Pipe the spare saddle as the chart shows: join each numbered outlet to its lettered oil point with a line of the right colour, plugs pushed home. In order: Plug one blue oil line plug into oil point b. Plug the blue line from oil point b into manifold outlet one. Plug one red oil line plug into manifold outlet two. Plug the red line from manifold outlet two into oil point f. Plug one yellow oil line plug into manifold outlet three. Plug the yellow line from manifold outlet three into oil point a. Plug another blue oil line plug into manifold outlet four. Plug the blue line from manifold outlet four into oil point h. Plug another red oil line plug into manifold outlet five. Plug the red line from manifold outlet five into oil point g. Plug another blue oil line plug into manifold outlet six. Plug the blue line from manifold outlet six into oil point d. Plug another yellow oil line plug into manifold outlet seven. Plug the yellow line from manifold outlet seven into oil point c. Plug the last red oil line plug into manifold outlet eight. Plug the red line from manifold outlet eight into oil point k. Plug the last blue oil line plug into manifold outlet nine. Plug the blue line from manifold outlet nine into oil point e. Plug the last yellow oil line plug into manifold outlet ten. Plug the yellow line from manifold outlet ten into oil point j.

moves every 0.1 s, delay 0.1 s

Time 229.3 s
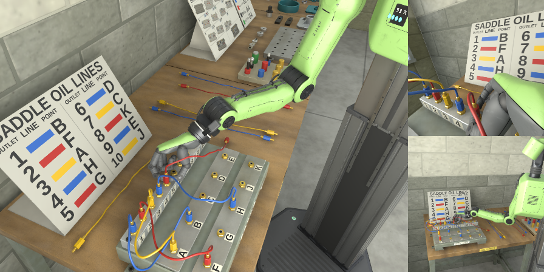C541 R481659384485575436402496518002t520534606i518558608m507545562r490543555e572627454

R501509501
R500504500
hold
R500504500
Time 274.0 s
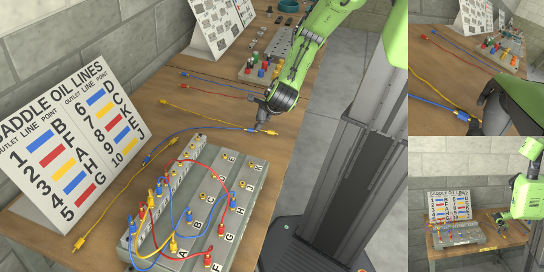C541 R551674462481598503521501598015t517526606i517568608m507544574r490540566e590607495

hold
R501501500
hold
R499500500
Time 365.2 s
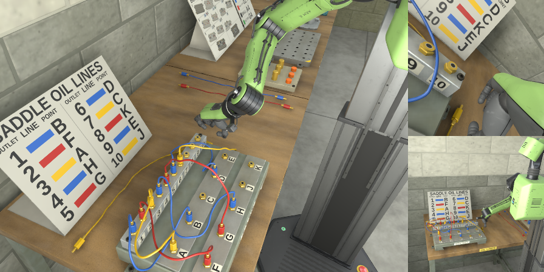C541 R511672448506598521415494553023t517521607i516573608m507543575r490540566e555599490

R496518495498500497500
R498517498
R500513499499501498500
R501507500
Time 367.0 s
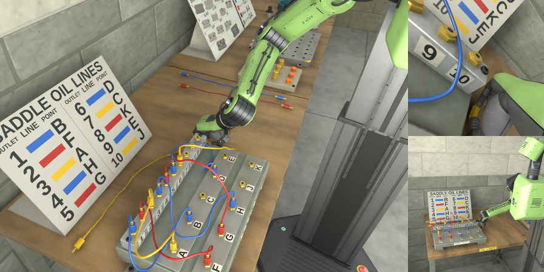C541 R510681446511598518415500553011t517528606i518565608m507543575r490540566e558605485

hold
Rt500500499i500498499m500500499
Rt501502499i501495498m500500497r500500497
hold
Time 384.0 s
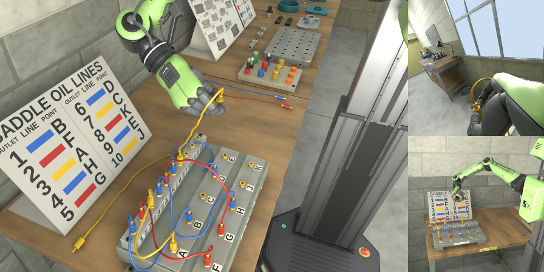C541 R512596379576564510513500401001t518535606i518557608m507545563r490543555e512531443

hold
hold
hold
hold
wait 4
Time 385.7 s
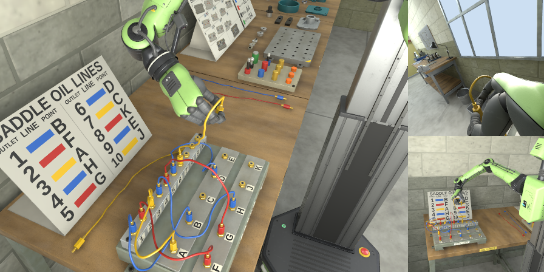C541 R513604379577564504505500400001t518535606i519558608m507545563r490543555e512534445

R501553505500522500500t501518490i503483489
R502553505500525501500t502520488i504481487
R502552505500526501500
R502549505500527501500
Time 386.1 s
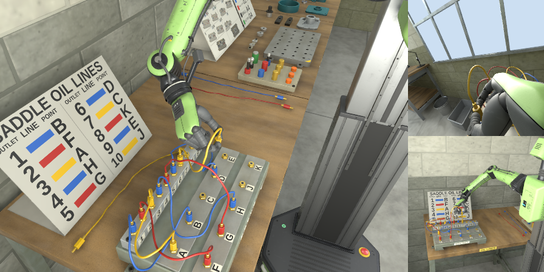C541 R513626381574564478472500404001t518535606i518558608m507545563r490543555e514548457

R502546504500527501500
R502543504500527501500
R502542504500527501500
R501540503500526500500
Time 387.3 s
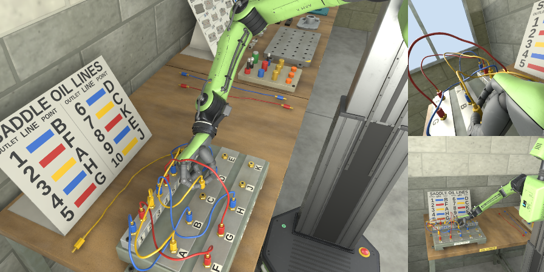C541 R504657379535564432411500454001t518535606i518558608m507545562r490543555e536587477

R500500499499500500500
R499501498494497501500i502490494m500499501
R500502498488494502500
R501502498486493503500
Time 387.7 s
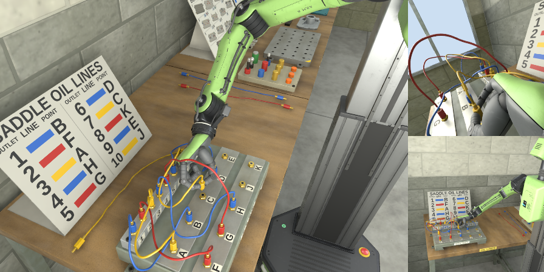C541 R504658378537561430413496451002t518535606i518558609m507545562r490544555e537589476

R503502499486494503500
R503503499491497502500t501512494i502488493r500499500
R501504500t501511495i502489494
R500504500500501500500t501510495i502490494
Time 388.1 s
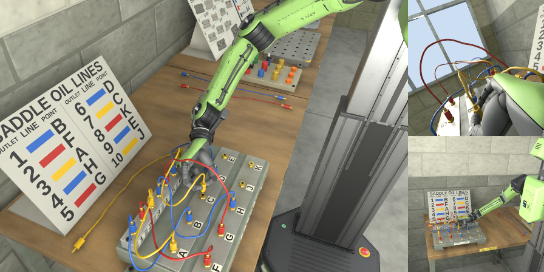C541 R505658377540550423416485447002t518535606i518558608m507545563r490543555e542597473

R500505500500502500500
R500506500500502500500
R500506500500502500500
R500506499500502500500
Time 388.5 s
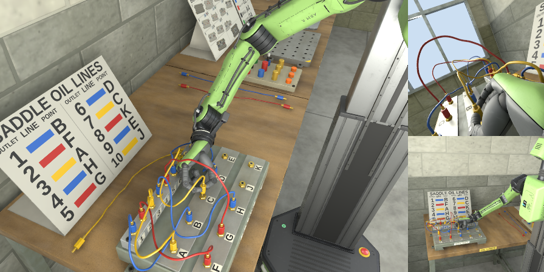C541 R505661377538550422415485450002t518535606i518558608m507545563r490543555e544599473

R500506500501502500500t501511495i502489494
R500505500505502502500t501513494i503487493
R500504501509501504500t501515493i503486492
R500502500510500506500t501517491i503484490
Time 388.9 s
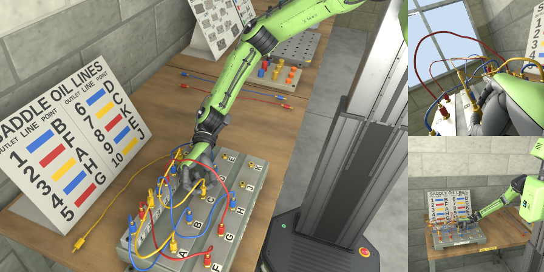C541 R505662377535554423414486451001t518535606i518558608m507545563r490543555e544600473

R500502501510501506500t501518490i504482489
R500502501511501506500t501520488i504481487
R499501501511501506500
R499501501511502506500
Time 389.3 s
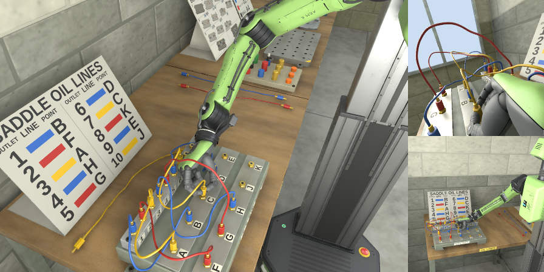C541 R505663377528568432415485449001t519535606i519558608m507545563r490543555e542596475

R499502502510502506500
R499504503507502504500
R499505504
R499506504
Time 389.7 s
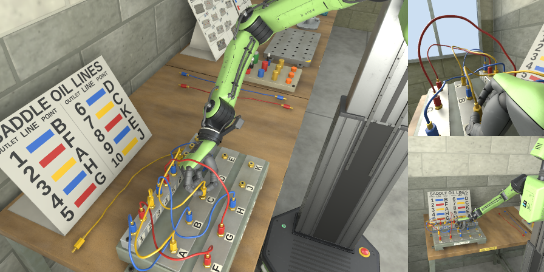C541 R505663377522576439415485450001t520535606i519558608m507545563r490543555e540593476

hold
R499505504
hold
R499505504500500499500
R498503503495498497500t500520488i504480486
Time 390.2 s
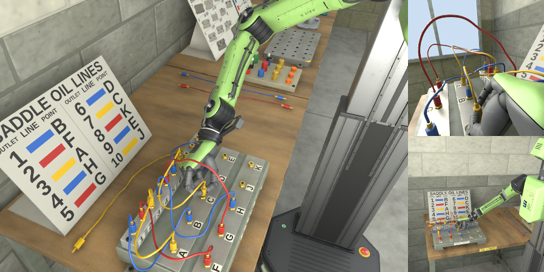C541 R505663377522576439415485450001t520535606i519558608m507545563r490543555e540593476

R497501503490497495500i504479486
R497502503492498496500
R498503503t500521487
R499504503
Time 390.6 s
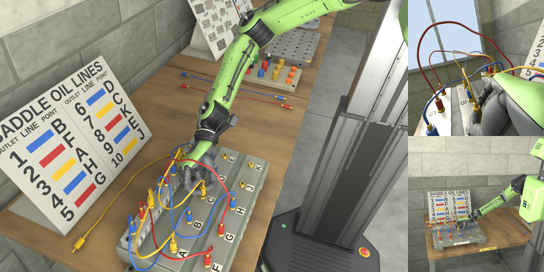C541 R504663377528568432416484448001t520535606i519557608m507545563r490543555e541595475

R499506503501501500500
R499508504501502500500
R499511505
R499512505501502500500
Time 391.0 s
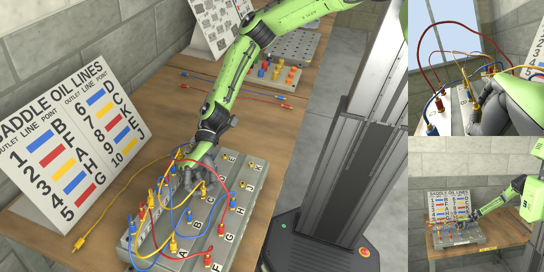C541 R505663377528568432416483449001t521536605i519558608m507545563r490543555e542596475

R499514506
R498515506501503499500
R498515507
Rt497518491
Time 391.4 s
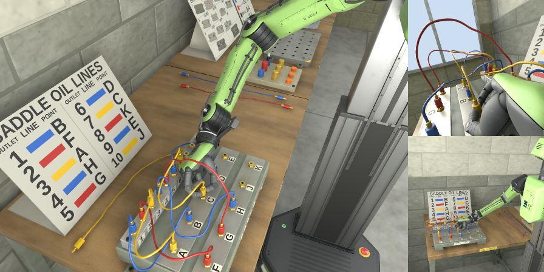C541 R505664377526567431415483451000t523537603i519558608m507545563r490543555e543598474

R498512506
R498509505
R497506503502501500500
R497504502
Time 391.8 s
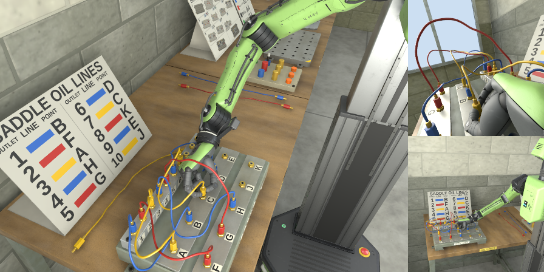C541 R505664377526568431415483451000t524538603i519558608m507545563r490543555e543598474

R498503502501500499500
R498507503501501499500
R499511504
R499512505501502500500
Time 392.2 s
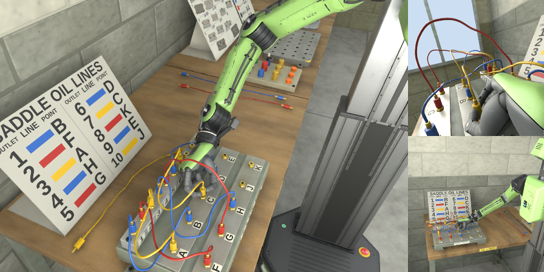C541 R505664377526568431415483451000t523537604i518558608m507545563r490543555e543598474

R498512506
R498510505
R498507504502501499500
hold
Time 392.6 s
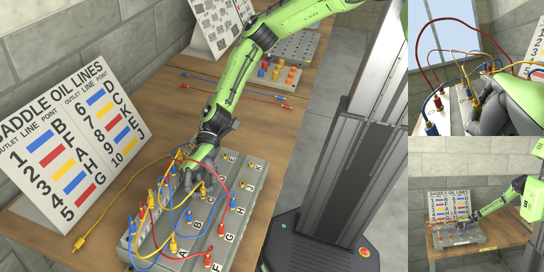C541 R505665377526568431415483451000t524538603i519558608m507545563r490543555e544598474

hold
Rt498514494i503483490
Rt499505498i501494497
Rt500499500i500500501
R498507503t500498501i500502500
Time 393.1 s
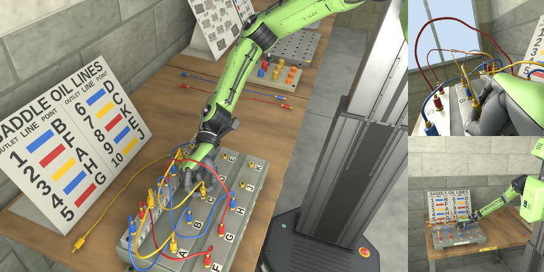C541 R504665377526568431414483451000t524537603i519559608m507545563r490543555e543598474

Rt499497501i499503500
Rt499496500i499504499
Rt497489501i499510499m500499505r500498505
Rt494488502m500499506r500499506
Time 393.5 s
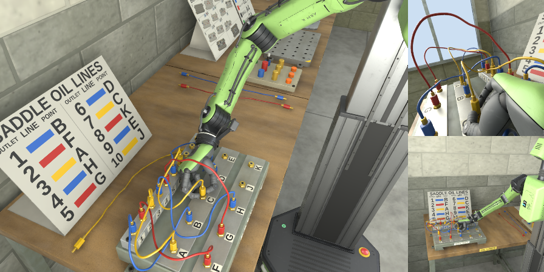C541 R504666378526569432414484451006t524533604i518563608m507545563r490543555e544599474

Rt494492503i499506500m499500506r500500507
Rt495498501m499500506r500499506
Rm500500505
Rt499501500m500500504r500499503
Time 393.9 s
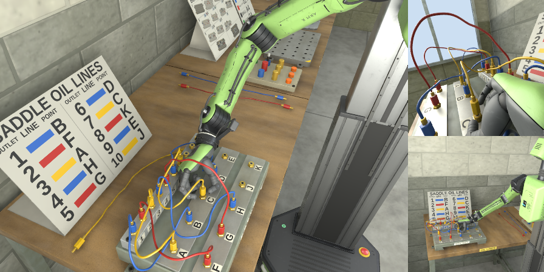C541 R504666378526569432414484451019t517523606i517570608m506544571r490541564e544598474

Rm500500502
Rr500500501
hold
Rt500503500i500497500
R499499498504505498500t500503499i501496499
R498497497507510495500t500502500i500498500
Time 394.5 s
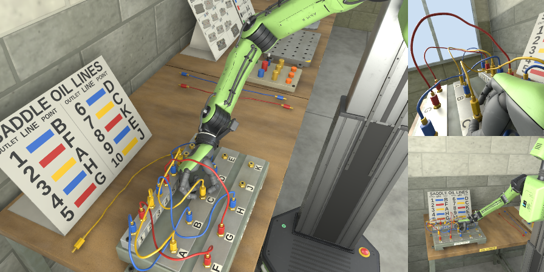C541 R504666378526569432414484451018t517524607i517570608m506544574r490540566e544598474

R498495497509513495500t500504499i500496498m500500499r500500499
R499495499509514496500t500500501i500501500m500500501r500499500
R500493501509514496500i500501500r500500501
R501492502507513497500i500501501m500500501r500500501
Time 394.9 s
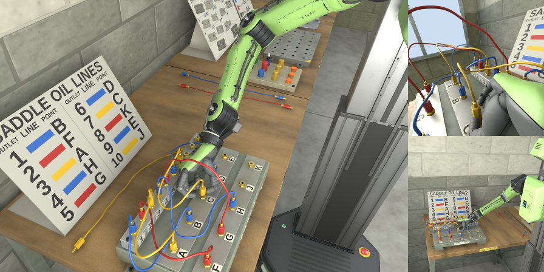C541 R503665377519575437406495466013t517527606i517566607m506544573r490540565e542596475

R501495502504508498500t501500499
Rt500500499
hold
hold
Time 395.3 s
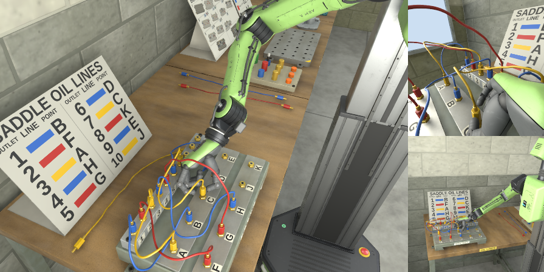C541 R503663378514579440402500478014t517526606i517567608m506544574r490540566e541594476

R502500500501500500500t500505500i500495500
R504500500
Ri500495500
Ri501495500
Ri501495500
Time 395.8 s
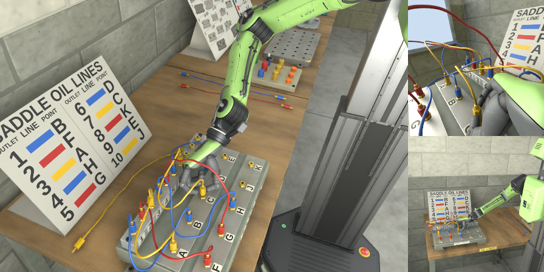C541 R504663378514579440402500478007t517531606i518563608m506544574r490540566e541594476

Rt501502500i501495500
Rt500501500i500495499
Rt500503498i500496497r500500499
R500500500499499500500t501511494i502489493m500500497r500500497
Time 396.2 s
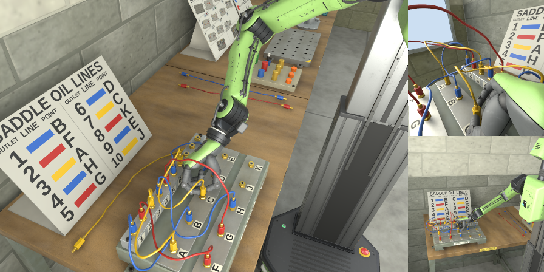C541 R504663378514579440402500478004t518532606i518558609m506544574r490540566e541594476

R500500500498495501500t502518489i504483488
R500500501496491501500t502519488i504482487m500500497r500500497
R500501501497493501500t502521488i504480487m500500497r500500497
R500503501t502521487m500500497r500500497
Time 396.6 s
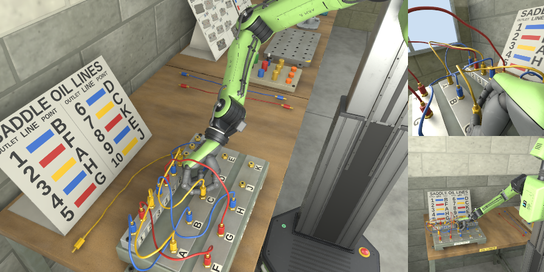C541 R504663378518577439404499471003t518533606i518558608m506544571r490540563e540593476

R501506502m500500497r500500497
R501510503i504480487m500500497r500500497
R500511503
R500512503m500500497r500501497
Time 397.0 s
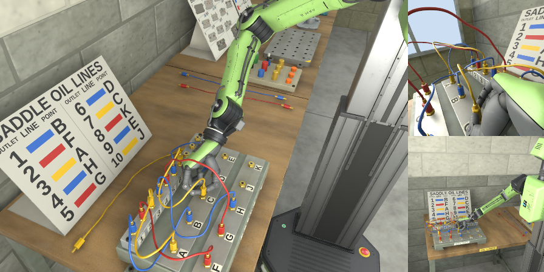C541 R504664378519577438405498468002t519534606i519558608m506544568r490540560e541594476

R501512503501502499500
R501509504m500500497
R501509504t500520488m500501498r500501499
hold
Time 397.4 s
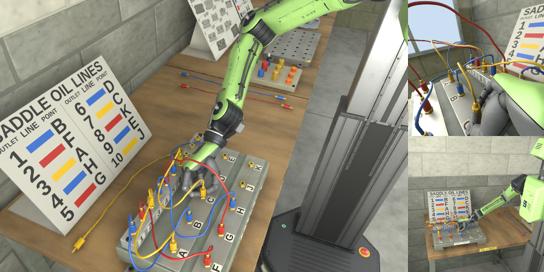C541 R504666378518576438405497469002t520534606i518559608m506544565r490541557e542596476

R500506502
R500503501i505479486m500501499r499501499
R499501500
R499500500
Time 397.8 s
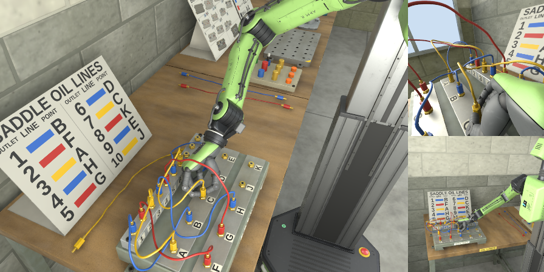C541 R504666378518577438405498470003t520534606i518558608m506545563r490543556e542595476

R500503501500501500500
R501507502
R501508503
R500509503
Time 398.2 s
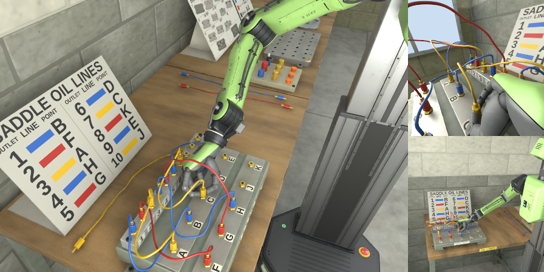C541 R504666378517576438405497470003t520534606i518558608m506545562r489543555e542596476

R500507502
R500505501
R500504501
hold
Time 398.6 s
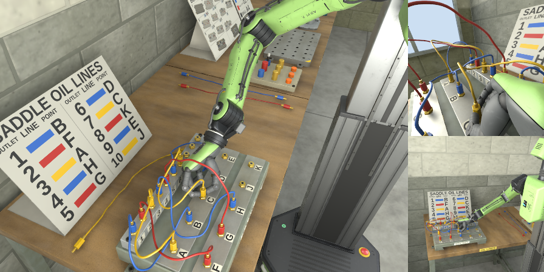C541 R504666378517577438405497470003t520534606i518558608m506545562r489543555e542596476

hold
Rt500511495i502489494
Rt500499500i500499500
Rt500498500i500501500
Rt500497501i500503500
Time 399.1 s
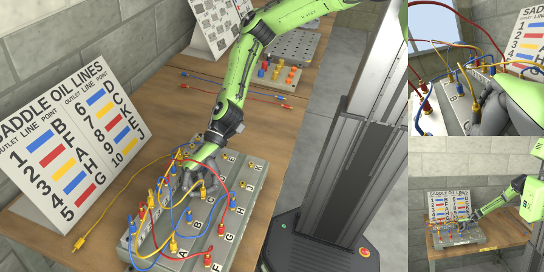C541 R504666378517577438405498470003t521533606i518558608m506545562r489543555e542596476

Rt500496502i500504500
Rt499493500i499510500m500499503r500499503
Rt498495500m500498507r501498506
Rt497497499i499505499m500498507r501497507
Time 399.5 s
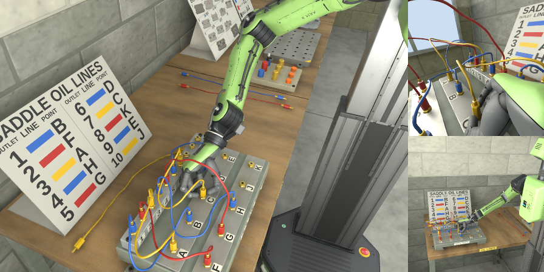C541 R504667379517577438404498470013t520527607i518565608m506545564r489542557e543596476

Rt498500500m500499507r501498506
Ri500499500m500500505r500500505
R499494502501500499500m500500504
R498483505502499498500
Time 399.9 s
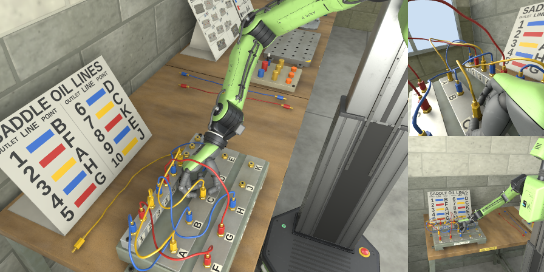C541 R504666379517577438404498471014t518526606i517568607m506543572r490540565e543596476

R497473507504499497500r500500501
R496469507507500497500
R499473508510505497500
R506481512511511496500
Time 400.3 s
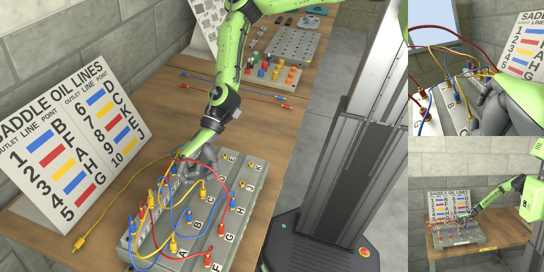C541 R502655382520581445404504471014t518526606i517567608m506543574r490540566e531580477

R511489519510517497500
R512494526509522500500
R512497534508525502500
R514498541507525502500
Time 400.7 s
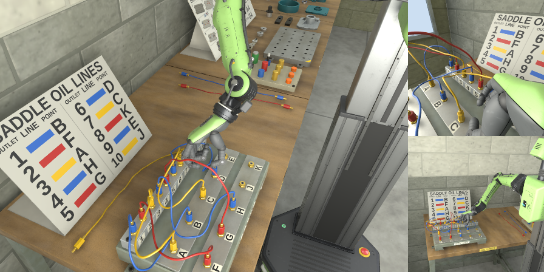C541 R506651391508588452400509499014t518526606i517567608m506543574r490540566e522562471

R516497548507525503500
R518497553507525504500
R513498549510518506500
R503500538516505507500
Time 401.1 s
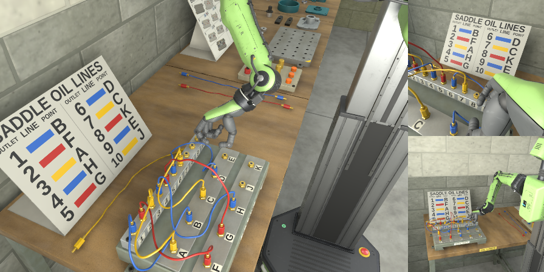C541 R512650411488592462406502535014t518526606i517567608m506543574r490540566e521559471

R493502524519495507500
R486502510518489505500
R485502502515488504500
R487501499512490503500
